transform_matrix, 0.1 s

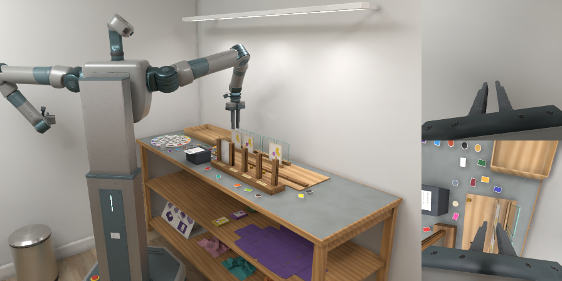R 589 -532 178, -1 0 -100, 71 -70 -1, 26. L 362 652 294, 87 50 4, 50 -87 -1, 22. Base. Camera -1623 -721 774, 94 15 -30, 15 -99 -2
right matrix: 0.702 0.712 -0.009 0.589 0.712 -0.702 0.000 -0.532 -0.006 -0.006 -1.000 0.178; gripper: 0.026
left matrix: -0.029 0.496 0.868 0.362 -0.024 -0.868 0.495 0.652 0.999 -0.006 0.037 0.294; gripper: 0.022
base: 0.000 0.000 0.000

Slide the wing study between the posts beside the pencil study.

right matrix: 0.701 0.713 0.001 0.610 0.713 -0.701 -0.002 -0.535 0.000 0.002 -1.000 0.176
left matrix: -0.031 0.496 0.868 0.362 -0.024 -0.869 0.495 0.652 0.999 -0.005 0.038 0.294
